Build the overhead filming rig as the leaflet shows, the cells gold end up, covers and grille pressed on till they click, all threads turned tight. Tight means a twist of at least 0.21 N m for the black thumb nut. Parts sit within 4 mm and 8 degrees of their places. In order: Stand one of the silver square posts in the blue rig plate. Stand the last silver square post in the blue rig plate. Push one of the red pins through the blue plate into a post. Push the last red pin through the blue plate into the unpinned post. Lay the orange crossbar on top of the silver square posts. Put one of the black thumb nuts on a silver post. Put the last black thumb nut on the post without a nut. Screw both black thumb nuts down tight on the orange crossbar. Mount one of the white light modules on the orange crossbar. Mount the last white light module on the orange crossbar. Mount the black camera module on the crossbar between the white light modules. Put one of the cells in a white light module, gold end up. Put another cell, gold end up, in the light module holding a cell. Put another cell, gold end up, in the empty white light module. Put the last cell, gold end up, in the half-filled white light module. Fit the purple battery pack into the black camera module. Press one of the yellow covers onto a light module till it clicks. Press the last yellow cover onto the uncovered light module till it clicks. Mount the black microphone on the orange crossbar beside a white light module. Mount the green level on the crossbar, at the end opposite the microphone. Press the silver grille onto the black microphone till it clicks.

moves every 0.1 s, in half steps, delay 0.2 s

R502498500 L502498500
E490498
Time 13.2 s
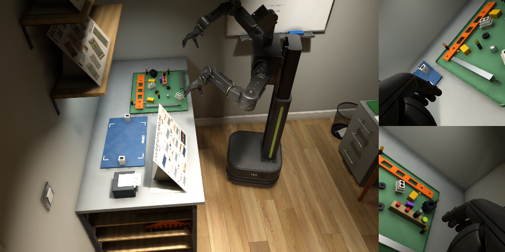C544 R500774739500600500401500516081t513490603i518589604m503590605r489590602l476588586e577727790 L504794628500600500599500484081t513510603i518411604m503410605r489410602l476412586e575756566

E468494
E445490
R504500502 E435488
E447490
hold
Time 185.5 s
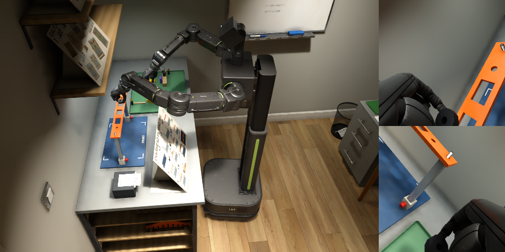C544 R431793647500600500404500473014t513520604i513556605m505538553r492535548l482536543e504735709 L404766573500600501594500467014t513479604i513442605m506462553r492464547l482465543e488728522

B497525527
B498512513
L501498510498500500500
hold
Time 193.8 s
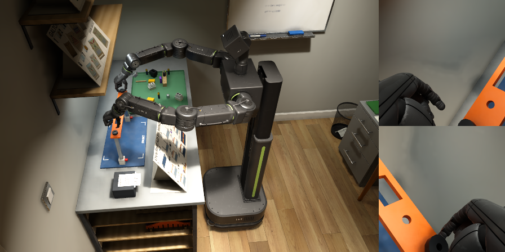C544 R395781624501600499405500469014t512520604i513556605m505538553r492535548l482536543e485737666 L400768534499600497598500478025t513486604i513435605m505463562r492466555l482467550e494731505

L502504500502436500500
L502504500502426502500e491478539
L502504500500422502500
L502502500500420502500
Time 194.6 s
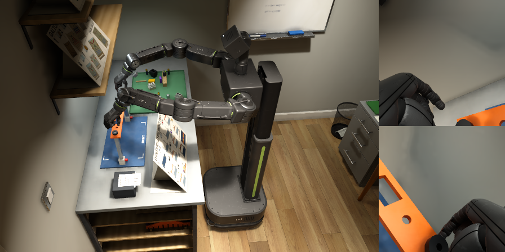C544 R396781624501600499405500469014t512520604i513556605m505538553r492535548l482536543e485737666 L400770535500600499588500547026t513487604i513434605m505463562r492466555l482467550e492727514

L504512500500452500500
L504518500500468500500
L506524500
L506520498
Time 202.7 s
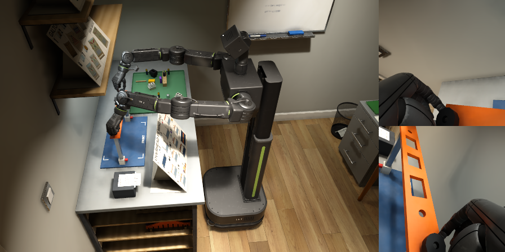C544 R395781625500600500434501425014t512520604i513556605m506537562r492534555l482533550e481742657 L400781535500600500571500571014t512478604i512441605m505464562r492466555l482467550e489732523

R508498495498640502500r500500498l500500498 L506498498502642500500t501480494i503520494m500500497r500500498l500500498
R504498494498646504500m500500497r500500498e492446443 L504498498502648500500t501483495i503517495r500500498l500500498
R500496496500634504500t504509498r500500498l500500498 L502498498502636502500t501485496i503515496m500500497r500500498l500500498
R500496498502614504500 L500498498504614504500t502488497i502513497r500500498
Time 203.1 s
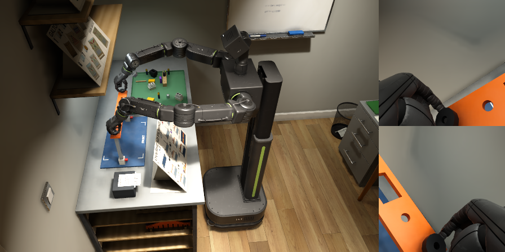C544 R396781625502600501402502478013t510520604i513555605m506537558r492533552l482533547e485734665 L400781535501600499599499515012t512478604i512442605m505464558r492466552l482467547e493732508

R500496498502596502500t506508499i501493499m500500498r500501498l500501498 L500498498502594504500t503490498i502510498m500500498r500500498l500499498
R502496498502584502500t505506499i501494499l500500499 L502496500502582502500t502492498i501507498m500500498l500500499
R504496498502562500500t501503499i500497499m500500499r500500499 L506498502500560502500t500496499i500503499m500500499
Rt498500500i500500499m500500501r500499501l500500501 Lt498499500i500499500m500500501r500500501l500500501
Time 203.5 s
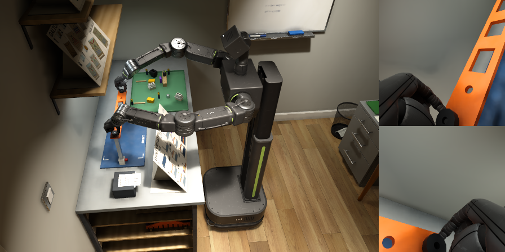C544 R395781625501600499410501543013t511521604i512556605m506537556r492534550l482534545e483729654 L400781534500600499587499450013t512479605i513443605m505464555r492466550l482467545e492740506

R506498498500514500500t498499500i500501500l500500501 Lt498500500l500500501
R508498499500502500500t500498500i500501500 L510498501500502500500t499501500i501498500
R506498498500478500500t500497500i500502500 L508498499500478500500t499501500i500498500
R504498500500450500500t500496500i500503500 L506498500500450500500t499503499i500496500e523488436
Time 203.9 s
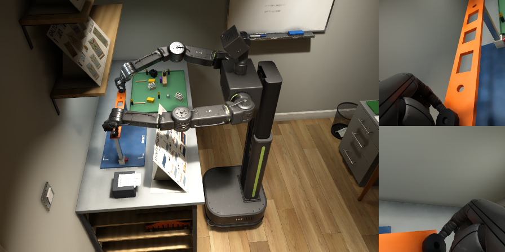C544 R395781625500600500424500565015t509520604i512558605m506537555r492533550l482534545e481730646 L399781534499600500571500430016t512480605i513441605m505464555r492467550l482467545e489742516

R504500500500426500500t501496500i500505500m500500503r500500503l500500501 L508498501500426500500t500505499i500496500m500500503r500500502l500500501
R504498500500404500500t502498500m500500505l500500502e516500577 L510500503500404500500t501504500i500498500m500500505r500500503l501501502
R506498502498384500500t502499500m499500505l500500503 L510502503502384500500m500500505r500500503l501501502
R504498502498366500500t502500500r500500502 L506500502502368502500m500500504r500499503l500501502
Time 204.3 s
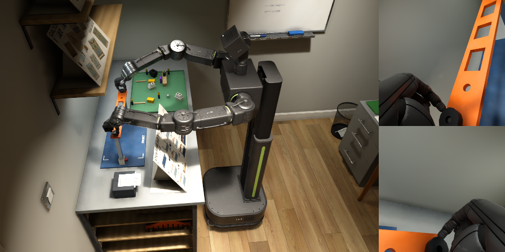C544 R395781624500600500413500549021t510516604i512561605m506537556r492533551l482533545e482729652 L399781534500600499584500446021t511483604i513437605m505464556r492467551l482467546e492740508

R504498504498356500500m500500502 L504500502502358502500r500500502e488452559
R500498504498360502500r500501502l501499502 L500496502500360504500l500500501
R500496506498370504500m500500501 L500496500500368504500r500500501l500500501
R500498504496382502500 L500494500498380504500
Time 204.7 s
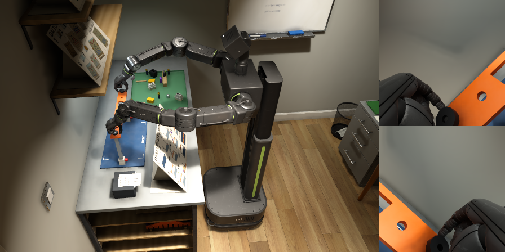C544 R396781624502600501401502484022t512515604i512564605m505536561r492533554l482533548e484733664 L401781534501600500600499509023t512486605i513436605m505464561r492466554l482468548e493732507

R504500500496412502500 L504496498498410502500
R506502496496446502500 Lm500500501l500499501
L508498499500476500500
hold
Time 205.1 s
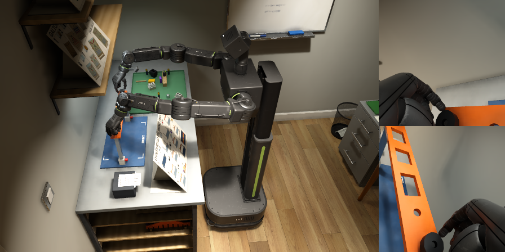C544 R395781625501600501432501427022t512515604i512564605m505536562r492534555l482532550e482741658 L400781534500600500573500569023t512486605i513436605m505464562r492466555l482468549e489731523

hold
hold
L504500500
hold
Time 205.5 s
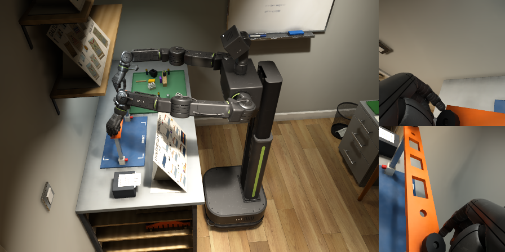C544 R395781625500600500440500420022t512515604i512564605m505536562r492534555l482532550e481742654 L400781534500600500565500576023t512486605i513436605m505464563r492466555l482467550e488732526

hold
R510496497
hold
hold
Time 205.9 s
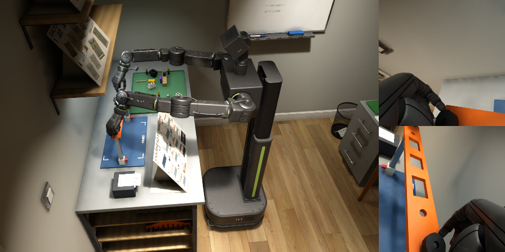C544 R395781625500600500440500420022t512515604i512564605m505536562r492534555l482532550e481742654 L400781535500600500565500576023t512486605i513436605m505464563r492466555l482467550e488733526

R508498499
hold
hold
hold
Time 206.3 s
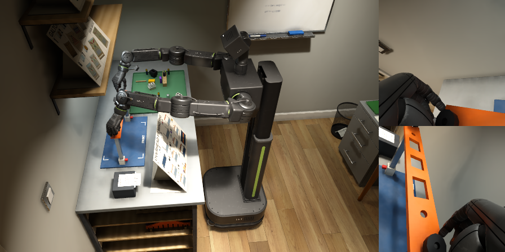C544 R395781624500600500440500420022t512515604i512564605m505536562r492534555l482532550e481742655 L400781535500600500565500576023t512486605i513436605m505464563r492466555l482467550e488733526

Rt500504500i500496500 Lt501496500i500504500
R506500500500502500500t500505500i500495500 L506498498498502500500t501494500i500505500
Ri500495500
R506500500500510500500t500504500i500496500 L506498498500510500500t500499500i500501500
R506498500500544500500t501502500e513486547 L504498498500542500500t500494499i500506499m500500499
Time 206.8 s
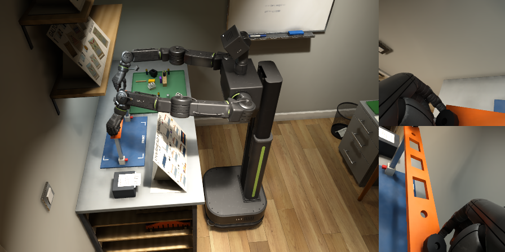C544 R395781624500600500440500420017t512518604i512560605m505536562r492534555l482532550e481742655 L400781535500600500565500576017t513482605i513440605m505464563r492466555l482467550e488733526

R506498498500580500500t501509498i501490497m500500498r500500499l500501499 L504498498500580500500t501485496i502515496m500500498r500500498l500500498
R508498497500614502500t501511497i502487496m500500497r500500497l500500498 L506498498500614500500t502478493i503521493m500500497l501500498e524488395
R508498495500632502500t501513497i502487496 L508498499502634500500t501479493m500500497r500500497
R506498494498642502500t503515496i502486496m500500497r500500498l501500498 L506496498502644500500t501479493i503521493m500500497l501500498
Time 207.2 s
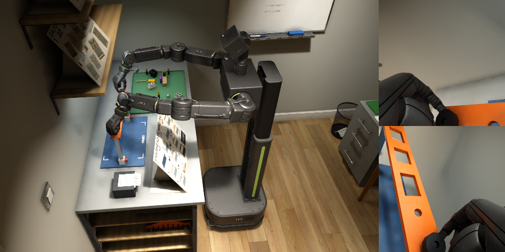C544 R395781625501600501421501438013t512521604i513557605m505536561r492534555l482533549e483740661 L400781535500600499582500557013t513479604i513443605m505464561r492466554l482467549e490731520

R504498496498646504500t504518495i502484495r500500498l501500498 L504496496502648500500t501480494m500500497r500500498
R502496498500634504500t506520494i503482494m500500497r500500498 L502496496502634502500t502482494i503519494r500500498l500500498
R500496498502614504500r500500498l500500498e483484410 L500496498504614504500t501483495i502517495m500500497r500500498l500500498
R502496500502596504500i503483494m500500497r500500498l500500498 L502496498504594502500t501486496i501513496r500500498
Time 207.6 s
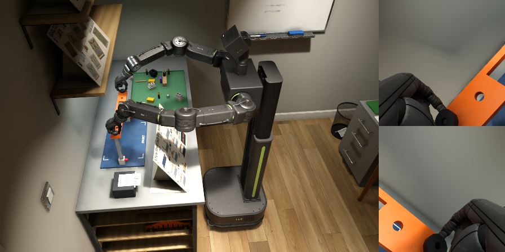C544 R396781624502600500400502510012t510521604i513556604m505536558r492534551l483533547e484731663 L401781535502600498599498483012t513478604i513443605m505464557r492466552l483467547e493733505

R504496498502582502500t504515496i501486496 L502496500502582502500t500490498i501510498l500500499
R506496498500558500500t501506499i500495499m500500501r499500500l500500501 L506498502502558502500t500496499i501504499m500500501r499500500
R506496500500532500500t499500500i499500500r500500501 Lt499500500i501500500r500500501l500500501
Rt499499500i500501500 L512498505500512502500t500501500i501499500
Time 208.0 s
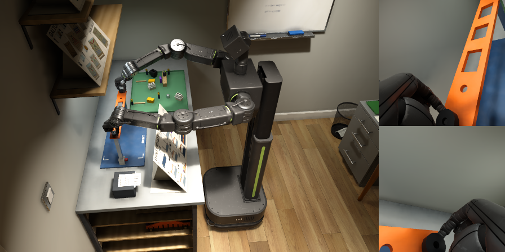C544 R396781624500600500419500558012t511521604i514556605m505536555r492534549l483533545e482728651 L399781534500600499577499436013t514479604i512442605m505464555r492466550l482467545e491741510

R506498500500498500500t500498500i500501500 L512498501498498500500t500501500i501499500m500500501
R504498498502472500500t501498500i500502500 L510496499498470500500t500502500i501498500
R504500498500444500500t501497500i500503500 L508498499498442500500t499505500i500496500m500500501r500500501e521484431
R504500500500420500500i500502500e513496567 L508500501500420502500i499496500m500500503r500500502l500500501e525470428
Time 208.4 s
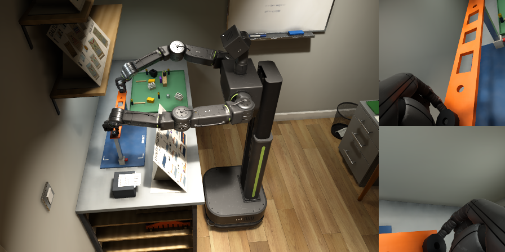C544 R396781624500600500423500564016t510519604i513559605m505536557r492534550l482533546e481729647 L400781534500600500572500431017t514481605i513440605m505464556r492466551l482467546e489741516

R504498502500396500500t501497500i500502500m500500503r500500502l500500501 L508500505502398502500i499498500m500500504r499500503l500501502
R504498502500376500500i499502500m500500504r499500503l500500502 L508500505502378502500m500500504
R504498502498362500500t501498500i499502500m500500504l500500502 L506500504502362502500r500500502
R502498504498356500500t501499500m500500503r500500503l500500502 L504500502502356502500m500499502l500500501
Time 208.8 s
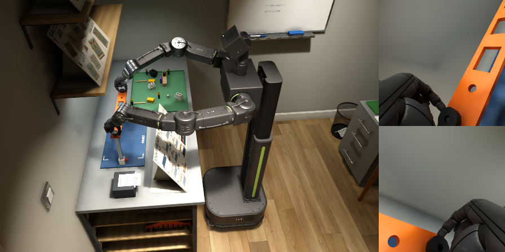C544 R396781624501600501403501525020t511516604i513562605m505536558r492534552l482533547e483728656 L400781534500600499595499468023t513486605i513437605m505464560r492467553l482468547e493737505

R500496506498360502500i500501500r500500502 L500498500500358504500i500499500r500500502e472478602
R500496504498366502500l500500501 L500496498500366504500t500499500m500500501l501500501
R502498502496388504500t501504500i500496500r500500501l500500501 L500494498498386504500t500495500i500504500l500499502
R506502498494426502500 L504496500498426502500
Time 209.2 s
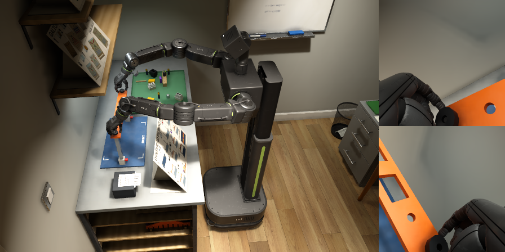C544 R396781624502600502413502451022t512515604i513563605m505536562r492533555l482533549e484736665 L400781534501600500590499543024t513486605i513436605m505463562r492467555l482468549e492730511

Rt501504500i500496500 Lt500495500i500505500
R508500497498488502500t500503500i500496500 L508498501500488500500t500498500i500502500
R506498496502514502500t500503500i500497500 L508498499500514500500t500492498i501508498m500500499r500499499l501500499
R506496498502554500500t500503500i500496499e514484549 L508500499500552500500t501483496i502516496m500500497r500500497l501500498
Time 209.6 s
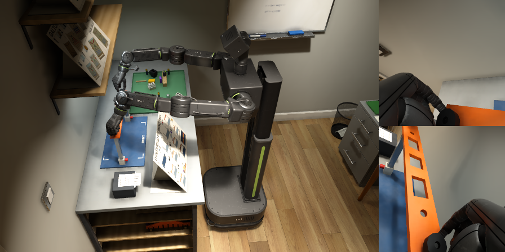C544 R395781625501600500439500421016t513519604i513559605m505536562r492533555l482533550e481741656 L400781535500600500566500575016t513481605i513441605m505464562r492467556l482467550e489732526

R506498498502592500500t501512498i501488497m500500498r500500498l501500498 L506500498500590500500t502478493i503521493
R508498499500620500500t502519494i503481493m500500497e521442546 L506498498500620498500m500500497l500500498e526496398
R508498497498634502500t503520493i503480493r500500497e512434507 L506498498500638500500i503520493m500500497r500500498l500500498
R506498496498642504500t503520494m500500497l501500498e499434464 L504498498502646500500r500500498
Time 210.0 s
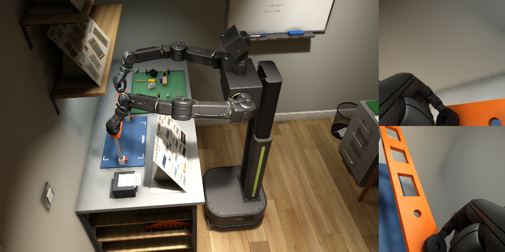C544 R395781625501600501418502443013t512521604i513557605m505536561r492533554l482533549e483739663 L400781535500600499585500553012t513478604i513443605m505464560r492467553l482467548e490730519

R502498498498644504500t504520494r500500498 L502496498502646502500t501482494i502518494m500500497r500500498l501500498
R500496498500628504500t505519494i503481494m500500497r500500498l500500498 L502496498504628502500t501484495i502516495r500500498
R500496498502608504500t505517495i502484495r500500498l500500498 L500496498504608504500t501485496i501515496m500500497r500500498l500500498
R502496500502592502500t504515496i502486496m500500497r500500498 L502496498502590502500t501487497i502513497r500500498
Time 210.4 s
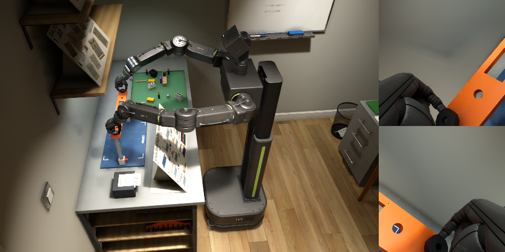C544 R396781624502600499401502515012t510521604i513556605m505536557r492533552l483533547e485729662 L401781535502600498598498478013t513478604i513443605m505464556r492467551l482467546e494733505

R504496500502576502500t502509498i501491498m500500499 L504498500502576502500t500492498i501508498m500500499
R506496500502552500500t500502500i501498500m500500501r500500501l500500501 Lt500498500i501502500m500500501r500500501l501500501
R506498500502526500500t499500500i501500500 Lt499500500i500499500
Rt499499500i500501500 Lt499501500i500499500
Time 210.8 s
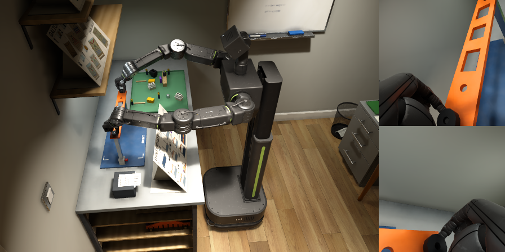C544 R395781624500600499420500560013t512521604i512557605m505536555r492533550l482533545e482728650 L399781534500600500576500434014t514479604i513442605m505464554r492467549l482467545e491741511

R506498498500490500500t500498500i500501500 L510498501498492500500t499501499i500498499
R504498498500462500500i500502500 L508498501498462500500t499502500i500498500
R504498500500436500500t501495500i500505500m500500502r500500501l500500501e510490557 L508498501500434500500t499505500i500496500m500500502r500500501l500500501e528478422
R504498502500412500500m500500504r500500502 L510498501500412502500m500500505r500500503l500500502e527460430
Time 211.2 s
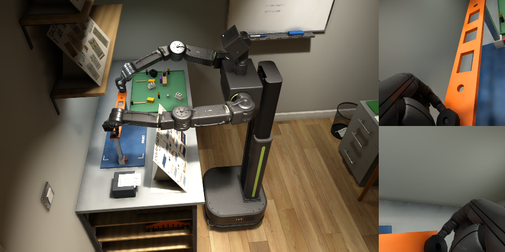C544 R396781624500600500423500563016t511519604i513559605m505536556r492533551l482533546e481729646 L400781534500600500573500431017t513481604i513440605m505464555r492467550l483467546e489741516

R506498502500390500500t502497500m500500504l500500502 L510500503502392502500t500503500m500500505l500500503
R506498502498372500500t501499500m500500503r500500502l500500502 L508502505502374502500m500500504r500499503l500500503
R504498502498358500500m500500502 L506500504502360502500m500500503r500500501
R502498504498356502500m500500502r500500501l500500502 L502498502502356502500r500500501
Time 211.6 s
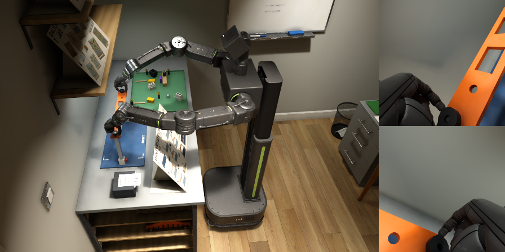C544 R396781624501600501402501520022t512515604i513564605m505536560r492533553l482533548e483728657 L400781534501600499596499474023t513485605i513437605m505464560r492467553l482467548e493736504

R500498506498362502500r500500501 L500496500500360504500r500500501e472484608
R498498504498370502500r500501501 L500496498498368504500t500499500
R502500500496398502500t500505500i500495500 L502496500498398502500t500495500i500504500
L506496500498438502500
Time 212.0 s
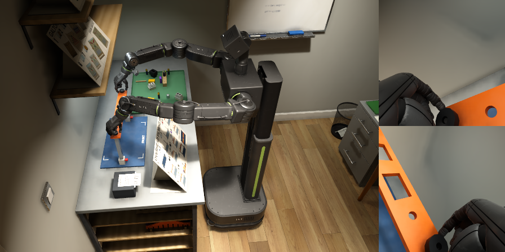C544 R396781625502600502415502447023t512515604i513564605m505536562r492533555l482533550e484736665 L400781534501600501588499547023t513486605i513436605m505464562r492467555l482467550e492729513

Ri500495500 Lt500495500i500504500
R508498497498494502500t500504500i500497500 L508498501500492500500t500499500i500500501
R506496498500526502500i500496500 L506498498500524500500t500494499i501506499m500500499
R506498500500566500500t501511498i501488497m500500498r499500498l500500498e518476557 L504500498500564500500t501485496i502515496m500500498r500500498l500500498
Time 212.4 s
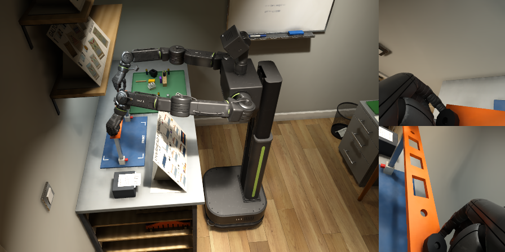C544 R395781624501600500439500421016t512519604i513559605m505536562r492534555l482533550e481741656 L400781534500600500566500575016t513481605i513440605m505464562r492467555l482467550e489731526

R506498498500602500500t502519494i503480493m500500497l501500498 L504498498500602500500t502477493i503522493m500500497
R508498497500626500500t503518495i503483494r500500498 L506498498500628500500i503521493m500500497r500500497e526498394
R508498495498638502500i502484495m500500497r500500498l501501498 L508498499502642500500m500500497l501500498
R506498496498644504500t503515496i501485496r500500498 L506498498502648500500t501480494i502519494m500500497r500500498
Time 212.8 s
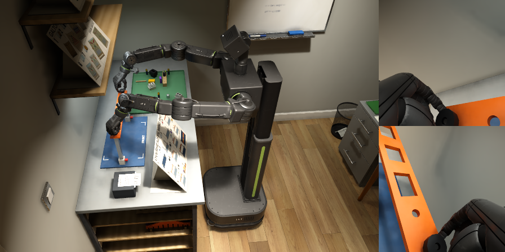C544 R395781625501600501415502447012t511521604i513556605m506536560r491534553l482533548e483738663 L400781535500600499587500548013t513478604i513443605m506464560r492467553l482467548e490729518

R502498498500640504500t503514496i501487496m500500497r500500498l500500498 L502496496502640502500t501482494i502518494r500500498l500500498
R500496500502622504500t504512497i502489497r500500498l500500498e483476410 L500496496502622504500t501484495i502515495m500500497r499500498l500500498
R500496500502602502500t504510498i502491498m500500497r500500498 L500496496504602504500t501487497i502513497r499500498
R502496500502588502500t503509498i501492498r500500498l500500498 L502496498502588502500t500489497i502511497m500500498r500499498l500500498
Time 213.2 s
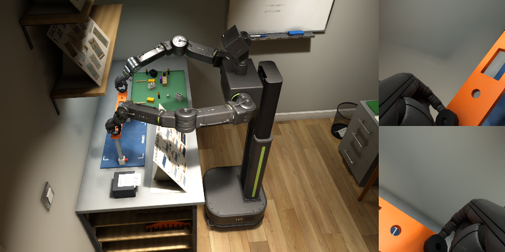C544 R396781624501600499402501520013t511521604i513556605m506536557r492534551l482533546e484729661 L401781535502600498596498473013t513478604i512443605m506464556r492467551l482467546e494734505

R506496500502568502500t501505499i500496499m500500499r500500499l500500499 L506498500502568502500t500494499i501506499m500500499r500500499l500500499
Rt499500500i499500500m500500502r500500501l500500501 Lt499500500i500501500m500500501r500500501l500500501
R506498500t499499500i500501500m500500502 Lt500501500i500499500
Rt500498500i500501500 L510498503500504500500t499501500i500499500
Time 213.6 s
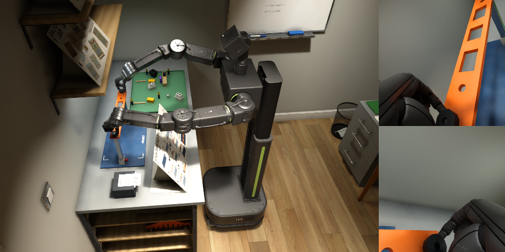C544 R395781624500600499421500561014t512520604i513557605m506536555r492534549l482533544e482728649 L399781534500600499574500433014t514479605i512442605m506464554r492466549l482467544e490741512

R504498498500484500500t500498500i500501500 L508498501500482500500t499501500i500498500
R504498498500454498500t500497500i500502500 L506498500500454500500t499502500i500498500
R504498500500428500500t501496500i500504500m500500502r500500502l500500501e512492561 L506498500500428500500t499505500i500496500m500500503r500500502l500500501e525472430
R504498502500406500500i500504500m500500504r500500503 L508498503500406500500m500500505r500500503
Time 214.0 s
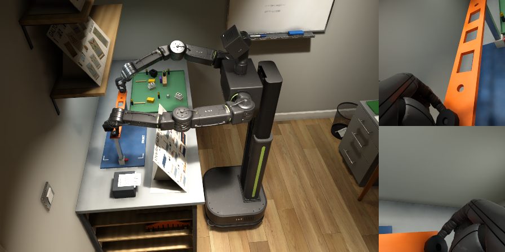C544 R396781624500600500422500562017t511518604i513559605m506536557r492534550l482533546e481728646 L400781534500600500574500433017t513481605i512440605m506464555r492467550l482467545e490741514

R506498502500384500500m500500504r500500503l500500501 L510500505500386500500t500503500m500500505l500500501
R506498502498366500500m500500503l500500501 L508500505502368502500m500500504r500499503l500500501
R504498504498356500500r500500502l500500501 L504500502502358502500r500500502l500500501
R500498504498356502500m500500501l500500501 L502498500500356504500r500500502l500500501e477468591
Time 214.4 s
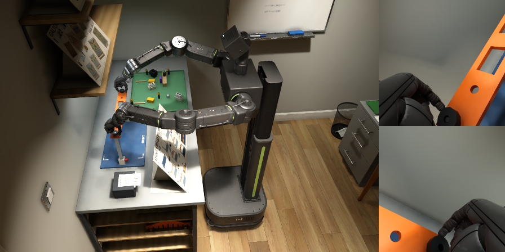C544 R396781624501600501401501515022t512515604i513563605m506536561r492534553l482533547e484727658 L400781534501600499598499479023t513485605i512436605m506464560r492467553l482467547e493735505

R498496506498364504500l500500501 L500496500500362504500l500500501
R500498504496376504500l501499502 L500496498498374504500l500500501
R504500500496410502500 L502494500498408504500l501501502
R506502496496446502500 L506496500
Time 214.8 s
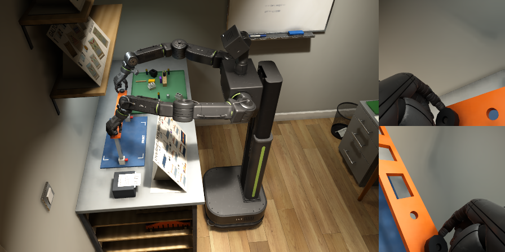C544 R396781625501600502419502442023t512515604i513564605m506536562r492534555l482533548e484736664 L400781534501600501585499552023t513486605i512436605m506464562r492466555l482467548e491729514

Ll500500501
Ll500500501
R508496499
hold
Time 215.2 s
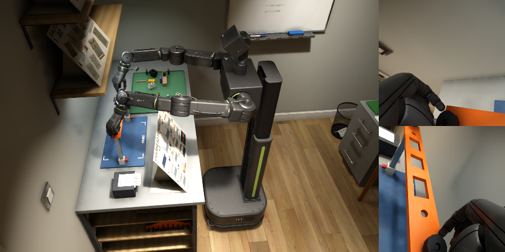C544 R395781624500600500440500420023t512515604i513564605m506536562r492534555l482532550e481741656 L400781534499600500565501576023t513486605i512436605m506464562r492466555l482467550e489731526

hold
R506498498500502500500t501505500i500495500 L504502500500500498500t500495500i501505500
R506498498500504500500 L504502500502502498500
R506498498500506500500i500495500 Lt500495500i500505500
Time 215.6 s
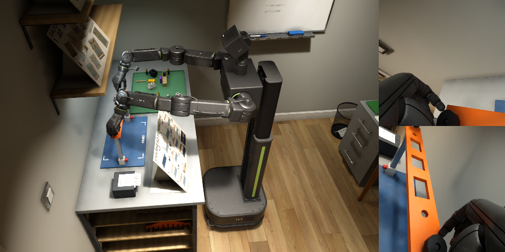C544 R395781624500600500441500419022t512515604i513563605m506536562r492534555l482532550e481741655 L400781534499600499565501576023t513486605i512436605m506464562r492466555l482468550e489731527

R506498500500512500500t500504500i500497500 L506500500502510498500
R504498500502544500500t500505499i500494499e513486541 L506500498500542500500t500491498i501509498m500500499r500500499l500500499
R504498500502580500500t501513497i502486496m500500498r500500498l500501499 L504500498500580500500t501483495i502517495m500500498r500500497l501500498
R506498498500612500500t502520494i503479493m500500497l500500498e522444552 L506498496502614500500t501479493i503521493m500500497e526484394
